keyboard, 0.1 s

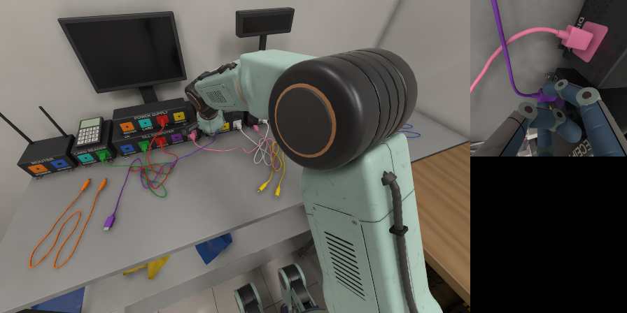R -87 448 551, -4 89 46, -11 -46 88, 22, tips 0 28 103, 11 -6 142, -16 0 146. Base. Head -21 47. Camera 490, 0 73 68, 100 0 0

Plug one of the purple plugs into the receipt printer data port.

> a1 x15
